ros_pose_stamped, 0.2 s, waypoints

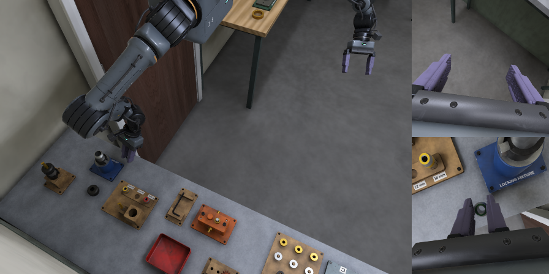R -119 -445 914, -10 -44 -89, -98 21 0, 23. L 605 286 1063, 25 -70 -67, -90 -43 12, 94. Base. Camera 485 -853 2018, -27 48 -83, 89 45 -3
right_pose: {position: {x: -0.1189, y: -0.4449, z: 0.9140}, orientation: {x: 0.610, y: -0.758, z: 0.144, w: 0.181}}
right_gripper: {position: 0.0234}
left_pose: {position: {x: 0.6054, y: 0.2859, z: 1.0632}, orientation: {x: 0.785, y: -0.466, z: 0.312, w: 0.262}}
left_gripper: {position: 0.0940}
base: {forward: 0.0000, left: 0.0000, turn_left: 0.000}

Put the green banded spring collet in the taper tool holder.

right_pose: {position: {x: -0.1340, y: -0.4570, z: 0.9590}, orientation: {x: 0.555, y: -0.799, z: 0.131, w: 0.191}}
right_gripper: {position: 0.0000}
left_pose: {position: {x: 0.6052, y: 0.2854, z: 1.0629}, orientation: {x: 0.785, y: -0.466, z: 0.312, w: 0.263}}
base: {forward: 0.0002, left: 0.0000, turn_left: 0.000}
